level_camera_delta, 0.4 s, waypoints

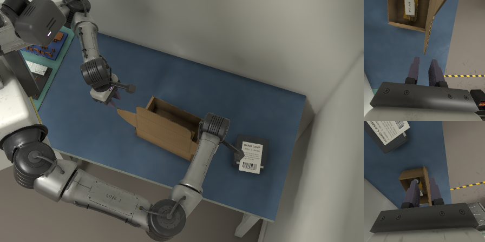R 155 1527 535, 2 100 -1, -44 0 -90, 24. L -180 1529 702, 24 96 -12, -44 0 -90, 24. Base. Camera 1780, 3 92 38, 100 -4 0

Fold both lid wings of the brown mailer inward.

R491550504500499500500 L519549488500499501500 B500500500
